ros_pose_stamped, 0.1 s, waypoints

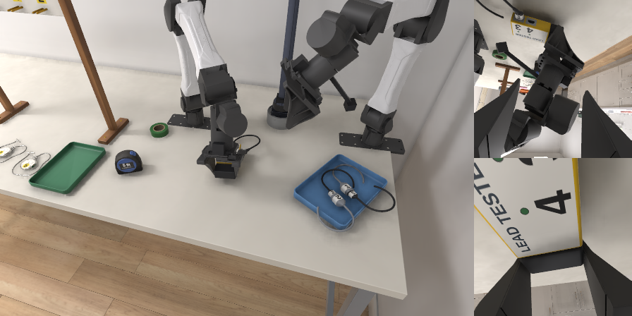R 316 -123 35, 36 5 -93, -5 100 3, 60. L 281 34 221, 14 -69 -71, 99 16 3, 75. Camera 879 46 630, -71 -17 -68, -21 98 -2
right_pose: {position: {x: 0.3160, y: -0.1232, z: 0.0351}, orientation: {x: -0.024, y: 0.982, z: 0.018, w: 0.185}}
right_gripper: {position: 0.0597}
left_pose: {position: {x: 0.2813, y: 0.0344, z: 0.2211}, orientation: {x: 0.604, y: 0.701, z: -0.234, w: 0.298}}
left_gripper: {position: 0.0747}

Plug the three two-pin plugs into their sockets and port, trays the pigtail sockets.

right_pose: {position: {x: 0.3107, y: -0.1244, z: 0.0155}, orientation: {x: -0.022, y: 0.984, z: 0.013, w: 0.175}}
right_gripper: {position: 0.0505}
left_pose: {position: {x: 0.2792, y: 0.0378, z: 0.2209}, orientation: {x: 0.600, y: 0.702, z: -0.244, w: 0.296}}
